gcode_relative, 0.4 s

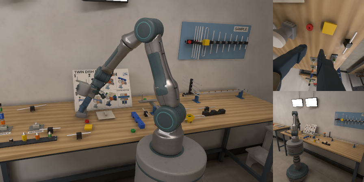R 508 222 117, 29 39 -87, -81 59 -1, 36. Base. Camera -517 712 631, 71 -63 -33, -65 -76 5

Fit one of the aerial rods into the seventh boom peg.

G91 G1 X12.1 Y95.2 Z-18.2 A-0.1 B0.1 C6.1 S36.0
